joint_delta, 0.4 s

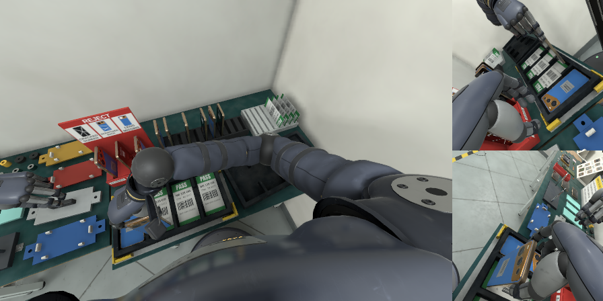R joints 49 1 -75 117 52 -80 8, 255 170 201, -4 0 -100, -6 100 0, 49, tips 15 4 125, 15 91 126, 6 45 63, -10 42 56, -22 42 51. L joints 59 89 -75 97 136 -77 -102, 367 400 211, 1 -17 -99, 11 98 -17, 28, tips 15 -26 125, 23 -68 125, 6 -68 125, -10 -40 66, -21 -39 60. Torso joints 778. Base. Camera 116 -20 674, 50 -15 -85, -29 -96 0

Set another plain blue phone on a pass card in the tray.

R482509489492492517495484t501524499i502477499m500500500r500500500l501499501 L500500500500500500500501t500500500i500500500m500500500l500500500 B500500500
